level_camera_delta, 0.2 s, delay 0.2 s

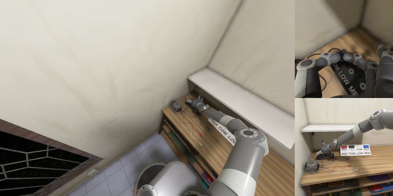R 508 883 673, 4 57 82, 99 6 -9, 5, tips 0 -20 159, 30 95 177, 0 8 162, -30 95 176. Base. Camera 954, 0 78 62, 100 0 0

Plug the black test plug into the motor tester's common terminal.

R500512499500500500495t500517490i500500500m500475482r500500500 B500500500
